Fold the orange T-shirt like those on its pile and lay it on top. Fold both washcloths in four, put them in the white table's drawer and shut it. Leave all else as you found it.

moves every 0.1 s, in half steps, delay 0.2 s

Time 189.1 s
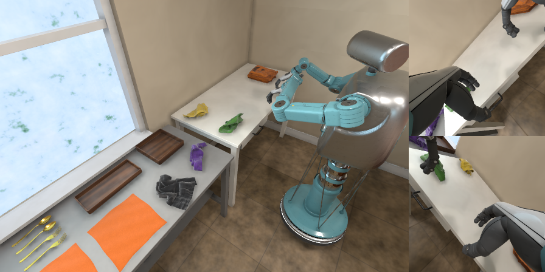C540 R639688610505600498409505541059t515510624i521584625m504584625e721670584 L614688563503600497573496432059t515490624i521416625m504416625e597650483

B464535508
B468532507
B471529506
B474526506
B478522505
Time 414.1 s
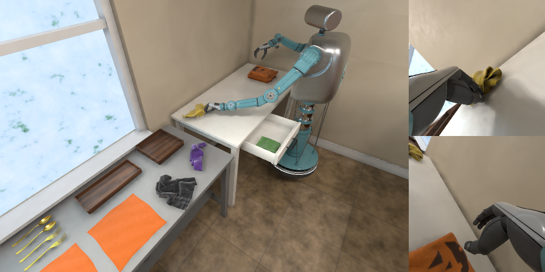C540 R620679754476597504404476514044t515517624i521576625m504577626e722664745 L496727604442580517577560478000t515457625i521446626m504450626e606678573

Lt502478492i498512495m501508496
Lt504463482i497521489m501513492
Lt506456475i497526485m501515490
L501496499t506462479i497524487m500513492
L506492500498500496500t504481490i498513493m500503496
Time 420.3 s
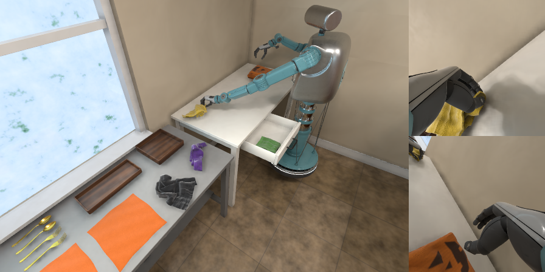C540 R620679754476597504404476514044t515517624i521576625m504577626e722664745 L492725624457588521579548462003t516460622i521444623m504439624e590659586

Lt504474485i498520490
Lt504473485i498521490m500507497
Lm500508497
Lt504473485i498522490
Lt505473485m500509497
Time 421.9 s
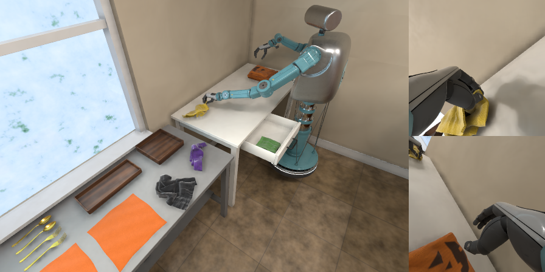C540 R620679754476597504404476514044t515517624i521576625m504577626e722664745 L496718624457588521579548461000t516453621i522446624m504446624e594664573

L514476502500500500500
L510484501
Li497524488
Lm501511495
Li497524487
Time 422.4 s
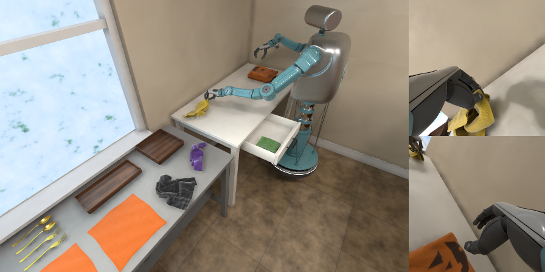C540 R620679754476597504404476514044t515517624i521576625m504577626e722664745 L499711624457588521579548461000t516453621i522446625m504446624e598667566

Lt504471483i497524487
Lt504470482
Lm501511494
L501498501i497525487
R500500497 L504494501
R500500494 L509486503
R498500490499498501500 L516474504501498501500
R500500486500498503500 L521462507
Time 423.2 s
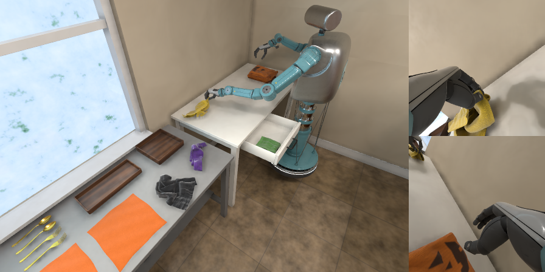C540 R620679754476597504404476514044t515517624i521576625m504577626e722664745 L500710625457588521579548461000t516453621i522446625m504446624e598667565

R500500480500498503500 L528452508500496503500
R498500476500498503500t500499500i500501500 L533444509
R498500473500496503500 L537440510500496503500
R498500470502496504500 L538436512
R496500466500496506500 L540436513503498503500
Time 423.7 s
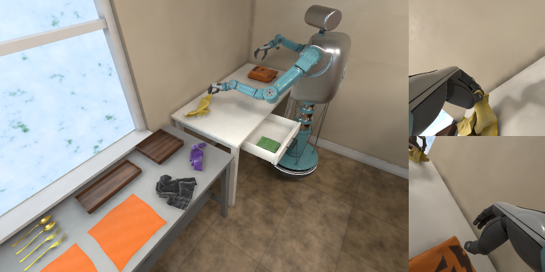C540 R619679749474596503404473512045t515517624i521576625m504577626e722665744 L507698627455587520579549464000t516453621i522446625m504446624e602669560

R498500462500494506500m500501500 L540436513503498503500
R496500460500494506500 L540440513501498501500
R498500459500494506500 L537442513500498503500
R498500456500494506500 L536446515
R498500456500496506500i500501500 L536448515501500501500
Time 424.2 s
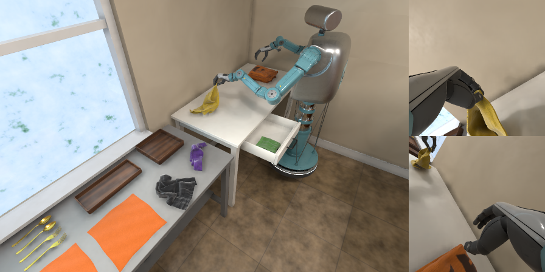C540 R618679739469595502405469507046t515517624i521577625m504577626e723668742 L517681630452585521579552466000t516453621i522446625m504446624e604669556

R496500455499494507500 L540446516503500503500
R496500455499494507500 L543444519
R496500455500494506500 L546442522500500503500
R496500455500494506500t500499500m500501499 L546440524500500503500
R496500455500494506500 L547440523502500504500e483488517
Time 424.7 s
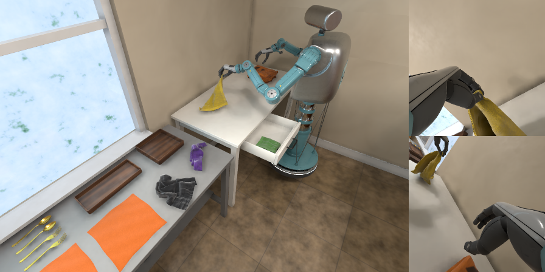C540 R617679727463593501407463503046t515516624i521578625m504577626e723672739 L528666634450584521577554467000t516453621i522446625m504446624e603668556

R496500455500494506500 L547438523
R496500455499494507500 L547440523501500501500
R498500459499494507500i500501500 L549442524501502501500
R498500462500496506500 L546442524502502504500
R498500462500496503500 L544444523502500504500
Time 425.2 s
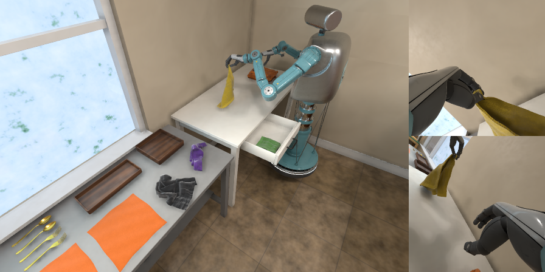C540 R616679715458591498409458498047t515516624i521578625m504578625e721676735 L541650641448582522576557468000t516453621i522446625m504446624e599666562

R498500465500496503500 L542450523
R498500468500496506500t500499500 L539452520501500501500
R498500470500496506500 L536458518
R498500473500496503500 L532462516500500503500
R498500479500496503500 L526468514500500503500
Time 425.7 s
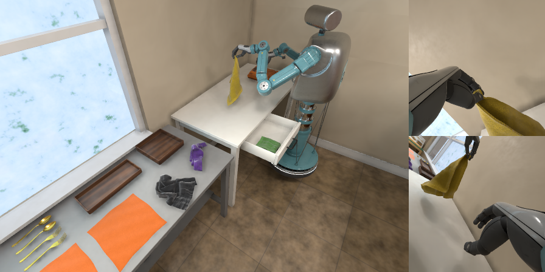C540 R615679705454589497411454494048t515515624i521578625m504578625e719680730 L552636646446581524574559468000t516453621i522446625m504446624e593662573

R498500484i500501500m500501500 L520474511
R500500489 L516484510
R498500493 L510490507
hold
R500500500 L500498500
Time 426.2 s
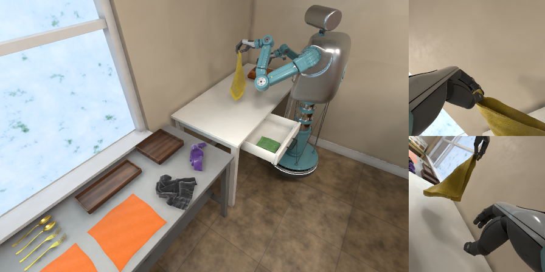C540 R615678700453588496412452492049t515515624i521579625m504579625e718682728 L558629650445580524573560468000t516453621i522446625m504446624e590659582

hold
L500500500501500501500
hold
hold
hold
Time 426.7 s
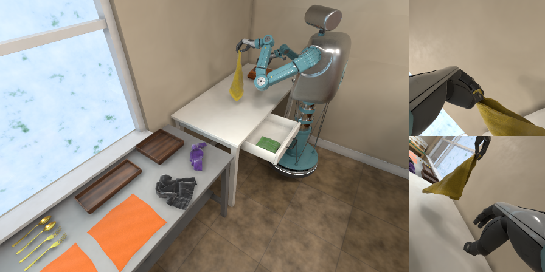C540 R615678700453588496412453492049t515515624i521579625m504579625e718682728 L558629650444580524573561468000t516453621i522446625m504446624e590658582

hold
hold
hold
hold
hold
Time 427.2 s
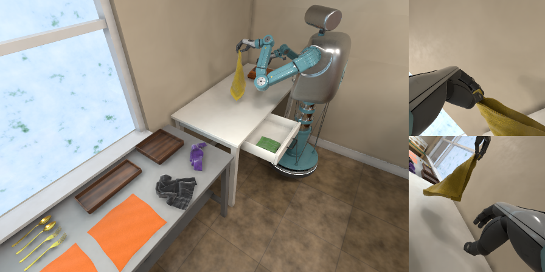C540 R615678700453588496412453492049t515515624i521579625m504579625e718682728 L558629650444579524573561469000t516453621i522446625m504446624e590658582

hold
hold
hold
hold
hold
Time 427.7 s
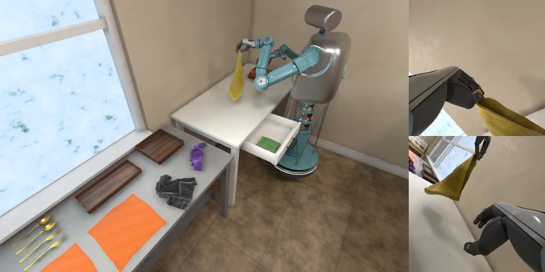C540 R615678700453588496412453492049t515515624i521579625m504579625e718682728 L558629650444579524573561469000t516453621i522446625m504446624e590658582

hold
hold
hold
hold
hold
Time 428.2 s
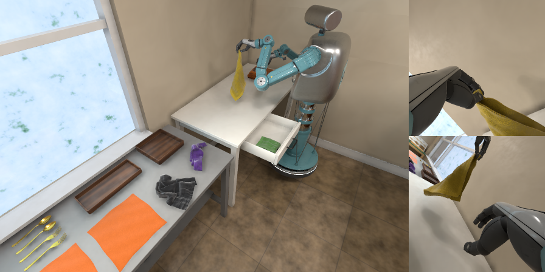C540 R615678700453588496412453492049t515515624i521579625m504579625e718682728 L558629650444579524573561469000t516453621i522446625m504446624e590658582

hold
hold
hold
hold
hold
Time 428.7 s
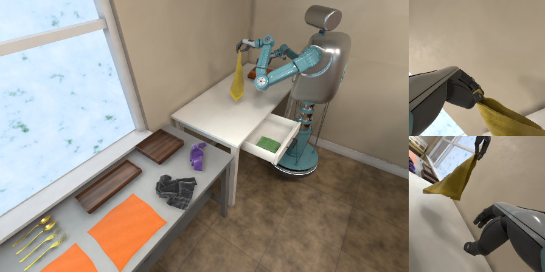C540 R615678700453588496412453492049t515515624i521579625m504579625e718682728 L558629650444579524573561469000t516453621i522446625m504446624e590658582

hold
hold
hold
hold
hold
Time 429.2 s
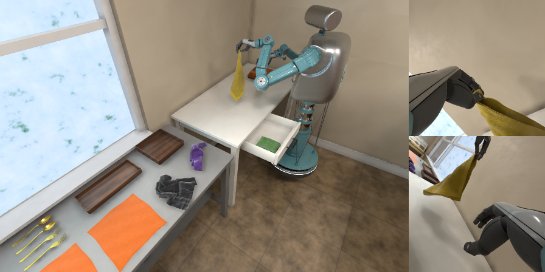C540 R615678700453588496412453492049t515515624i521579625m504579625e718682728 L558629650444579524573561469000t516453621i522446625m504446624e590658582

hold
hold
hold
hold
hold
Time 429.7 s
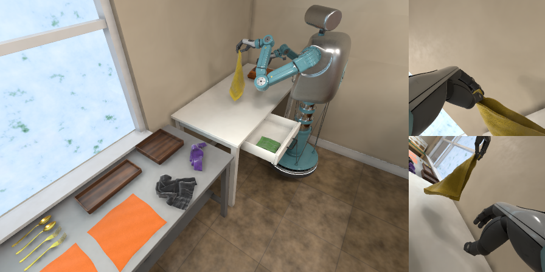C540 R615678700453588496412453492049t515515624i521579625m504579625e718682728 L558629650444579524573561469000t516453621i522446625m504446624e590658582

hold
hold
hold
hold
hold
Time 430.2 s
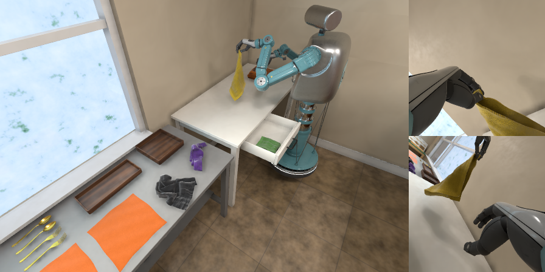C540 R615678700453588496412453492049t515515624i521579625m504579625e718682728 L558629650444579524573561469000t516453621i522446625m504446624e590658582

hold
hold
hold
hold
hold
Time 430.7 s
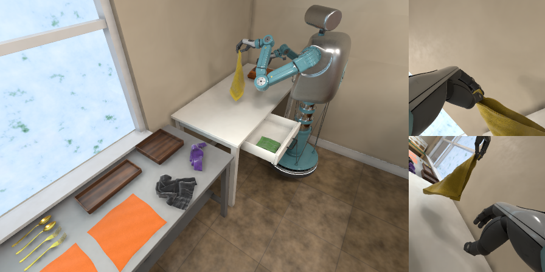C540 R615678700453588496412453492049t515515624i521579625m504579625e718682728 L558629650444579524573561469000t516453621i522446625m504446624e590658582

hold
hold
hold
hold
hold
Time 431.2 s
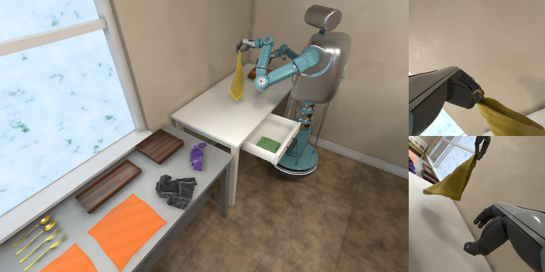C540 R615678700453588496412453492049t515515624i521579625m504579625e718682728 L558629650444579524573561469000t516453621i522446625m504446624e590658582

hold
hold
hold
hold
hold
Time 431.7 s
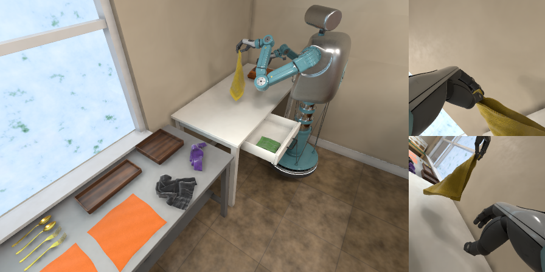C540 R615678700453588496412453492049t515515624i521579625m504579625e718682728 L558629650444579524573561469000t516453621i522446625m504446624e590658582

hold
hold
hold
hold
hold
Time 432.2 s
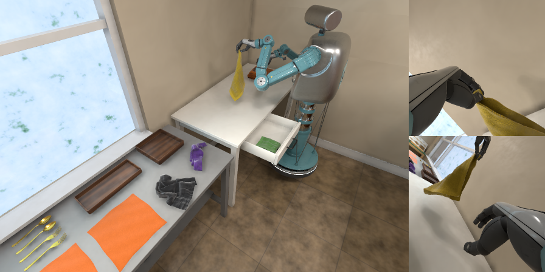C540 R615678700453588496412453492049t515515624i521579625m504579625e718682728 L558629650444579524573561469000t516453621i522446625m504446624e590658582

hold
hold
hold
R497500500497500500500i500499500m500499500
R494500500494500500500t501501500
R487500499490500499500t501504500i500497500
